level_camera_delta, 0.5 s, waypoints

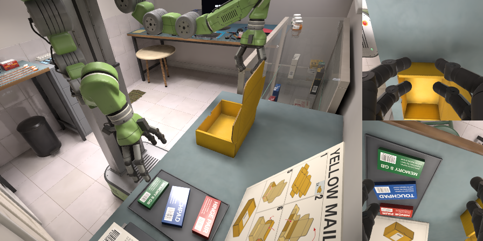R -132 428 389, 29 96 -7, 24 0 97, 125, tips 19 -71 147, 18 70 147, -18 71 147, -18 -70 146. L 246 354 780, -10 99 -12, 84 2 -55, 30, tips 18 23 147, 18 -23 147, -18 -23 147, -18 23 146. Base. Camera 544, -6 61 79, 100 10 0

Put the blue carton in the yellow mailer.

R480511465503500515499t500501500i500500500m500500500r500500500 L501501499500500500501t500500500i500500500m500500500r500500500 B500500500
